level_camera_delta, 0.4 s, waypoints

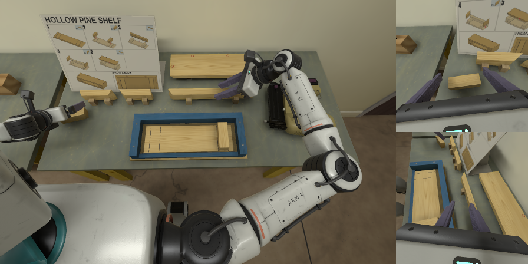R 93 580 433, -61 77 21, 32 0 95, 45. L -547 664 404, -19 71 68, 96 0 27, 128. Base. Camera 738, 1 91 41, 100 -1 0

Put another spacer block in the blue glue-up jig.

R500500500 L502546499500500500500 B500500500
